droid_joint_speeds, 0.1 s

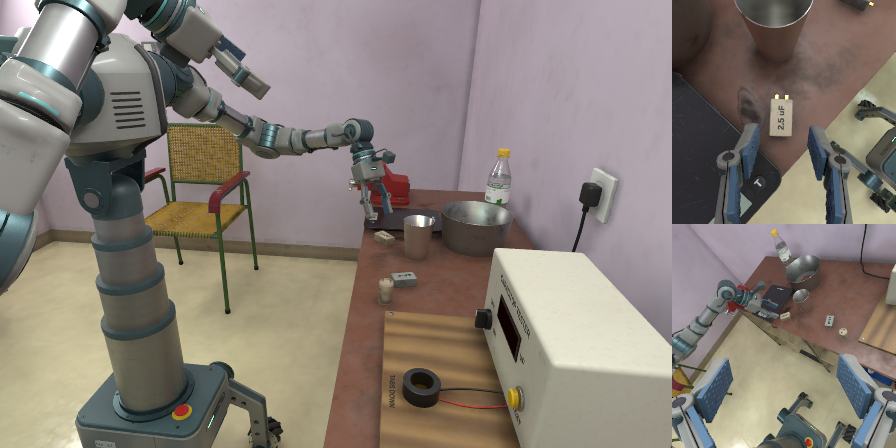R joints 63 54 -15 142 -88 83 54, 369 -140 431, 51 67 -55, 55 -74 -39, 96. L joints 40 45 -35 96 -114 77 -21, 561 253 79, 30 -37 -88, -76 -64 1, 48. Torso joints 337. Camera 569 -765 459, -11 92 -38, 99 12 0

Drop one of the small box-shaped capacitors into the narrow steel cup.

[0.00, 0.00, -0.01, 0.00, 0.00, 0.00, 0.00, 0.00, 0.00, -0.01, -0.01, -0.03, 0.00, -0.02, -0.02, 0.50, 0.000]
